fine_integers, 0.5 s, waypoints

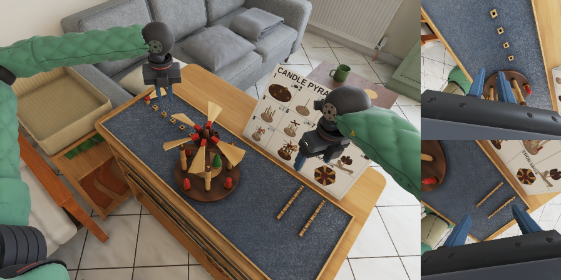R 717 -142 988, 0 0 -100, 84 -55 0, 80. L 647 350 977, -4 0 -100, 74 -67 -3, 24. Camera 245 -160 1566, 48 38 -79, 63 -77 2
71673,-14199,98764,27642,14900,35,7992,64658,34967,97660,-28579,-12612,554,2369

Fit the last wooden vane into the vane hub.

71670,-14269,98765,27646,14854,-1,7992,67167,42366,93848,-21117,-22782,502,2369
